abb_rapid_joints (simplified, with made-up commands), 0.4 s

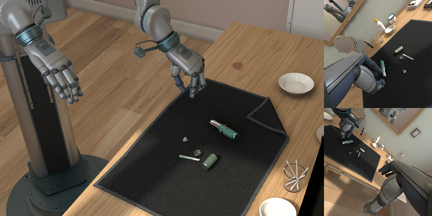R joints 152 17 36 118 -70 -28 66, 500 0 231, 0 0 -100, 89 45 0, 93, tips 15 -10 122, 21 103 119, 4 105 123, -13 105 119, -28 101 98. L joints 146 14 -2 110 -82 -30 107, 557 326 137, -6 6 -100, -84 -54 2, 17, tips 15 -31 122, 23 -63 123, 6 -64 123, -9 -31 79, -18 -32 70. Torso joints 767. Camera 1524 -170 961, -71 30 -63, 43 90 -5
T_ROB_R: MoveAbsJ [151.6,16.8,36.3,117.8,-70.4,-28.1,66.0], v10, fine, tool0;
T_ROB_R: g_MoveTo 93.1;
T_ROB_R: Set_thumb [14.8,-9.7,122.0];
T_ROB_R: Set_index [21.3,103.4,119.1];
T_ROB_R: Set_middle [3.9,105.1,122.9];
T_ROB_R: Set_ring [-12.6,105.4,119.5];
T_ROB_R: Set_little [-28.4,101.5,98.4];
T_ROB_L: MoveAbsJ [146.3,13.9,-2.1,110.1,-81.6,-29.6,107.2], v10, fine, tool0;
T_ROB_L: g_MoveTo 17.2;
T_ROB_L: Set_thumb [15.2,-31.5,122.0];
T_ROB_L: Set_index [23.5,-63.3,123.0];
T_ROB_L: Set_middle [5.9,-63.9,122.5];
T_ROB_L: Set_ring [-8.7,-31.3,78.5];
T_ROB_L: Set_little [-18.0,-32.3,70.4];
Set_torso [766.9];

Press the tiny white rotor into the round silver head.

T_ROB_R: MoveAbsJ [151.6,16.8,36.4,117.8,-70.3,-28.2,65.9], v10, fine, tool0;
T_ROB_L: MoveAbsJ [144.2,21.3,12.4,105.1,-75.9,-48.8,114.8], v200, fine, tool0;
T_ROB_L: Set_thumb [15.0,-30.9,122.0];
T_ROB_L: Set_index [23.3,-63.9,123.3];
T_ROB_L: Set_middle [5.9,-64.0,122.5];
T_ROB_L: Set_ring [-8.7,-31.1,78.0];
T_ROB_L: Set_little [-18.3,-32.1,70.6];
